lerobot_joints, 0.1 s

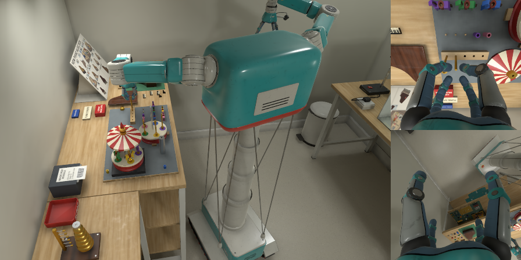R joints 69 75 -50 101 -83 102 131, 447 -371 381, 0 0 -100, 0 100 0, 126, tips 0 -73 123, 72 0 123, 0 72 123, -72 0 123. L joints 56 61 -69 70 -95 73 -130, 514 433 129, 0 0 -100, -87 -49 0, 24, tips 0 18 123, 19 0 123, 0 -19 124, -19 0 123. Torso joints 630. Base. Camera -811 673 1010, 68 -33 -65, -42 -91 2
{"right_j1.pos": 69.1, "right_j2.pos": 75.4, "right_j3.pos": -50.0, "right_j4.pos": 100.7, "right_j5.pos": -83.3, "right_j6.pos": 102.5, "right_j7.pos": 131.5, "right_grip.pos": 100, "right_thumb_x.pos": 0.0, "right_thumb_y.pos": -72.6, "right_thumb_z.pos": 123.2, "right_index_x.pos": 72.4, "right_index_y.pos": 0.0, "right_index_z.pos": 123.3, "right_middle_x.pos": 0.0, "right_middle_y.pos": 72.4, "right_middle_z.pos": 123.3, "right_ring_x.pos": -72.4, "right_ring_y.pos": 0.0, "right_ring_z.pos": 123.3, "left_j1.pos": 56.3, "left_j2.pos": 60.5, "left_j3.pos": -68.8, "left_j4.pos": 70.5, "left_j5.pos": -95.1, "left_j6.pos": 72.6, "left_j7.pos": -129.9, "left_grip.pos": 19, "left_thumb_x.pos": 0.0, "left_thumb_y.pos": 18.3, "left_thumb_z.pos": 123.3, "left_index_x.pos": 18.8, "left_index_y.pos": 0.0, "left_index_z.pos": 123.2, "left_middle_x.pos": 0.0, "left_middle_y.pos": -18.7, "left_middle_z.pos": 123.5, "left_ring_x.pos": -18.7, "left_ring_y.pos": 0.0, "left_ring_z.pos": 123.3, "t1.pos": 630.0, "forward.pos": 0.0, "left.pos": 0.0, "turn_left.pos": 0.0}

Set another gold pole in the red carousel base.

{"right_j1.pos": 69.1, "right_j2.pos": 75.4, "right_j3.pos": -50.0, "right_j4.pos": 100.7, "right_j5.pos": -83.3, "right_j6.pos": 102.5, "right_j7.pos": 131.5, "right_grip.pos": 100, "right_thumb_x.pos": 0.0, "right_thumb_y.pos": -72.5, "right_thumb_z.pos": 123.2, "right_index_x.pos": 72.3, "right_index_y.pos": 0.0, "right_index_z.pos": 123.3, "right_middle_x.pos": 0.0, "right_middle_y.pos": 72.3, "right_middle_z.pos": 123.3, "right_ring_x.pos": -72.4, "right_ring_y.pos": 0.0, "right_ring_z.pos": 123.3, "left_j1.pos": 55.9, "left_j2.pos": 60.0, "left_j3.pos": -68.9, "left_j4.pos": 69.7, "left_j5.pos": -95.4, "left_j6.pos": 72.0, "left_j7.pos": -130.2, "left_grip.pos": 19, "left_thumb_x.pos": 0.0, "left_thumb_y.pos": 18.4, "left_thumb_z.pos": 123.3, "left_index_x.pos": 18.2, "left_index_y.pos": 0.0, "left_index_z.pos": 123.3, "left_middle_x.pos": 0.0, "left_middle_y.pos": -19.5, "left_middle_z.pos": 123.7, "left_ring_x.pos": -18.8, "left_ring_y.pos": 0.0, "left_ring_z.pos": 123.2, "t1.pos": 630.0, "forward.pos": 0.0, "left.pos": 0.0, "turn_left.pos": 0.0}
